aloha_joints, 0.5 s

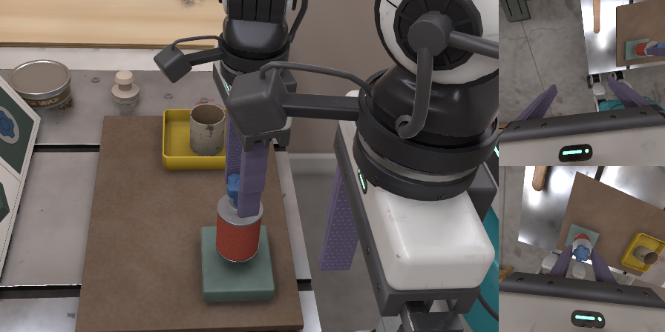R joints 106 18 -84 97 -74 98 -111, 406 -29 161, 0 0 -100, 20 -98 0, 46. L joints -13 138 43 102 140 -96 40, 357 258 304, 0 0 -100, 0 -100 0, 128. Torso joints 331. Base. Camera 478 494 685, -11 -73 -68, -99 9 7
[-0.234, 2.410, 0.742, 1.787, 2.448, -1.677, 0.693, 1.00, 1.849, 0.314, -1.471, 1.689, -1.284, 1.717, -1.929, 0.36, 0.331, 0.000, 0.000, 0.000]

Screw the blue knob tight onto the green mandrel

[-0.234, 2.411, 0.743, 1.786, 2.448, -1.677, 0.692, 1.00, 1.827, 0.310, -1.448, 1.689, -1.303, 1.736, -2.177, 0.21, 0.331, 0.000, 0.000, 0.000]
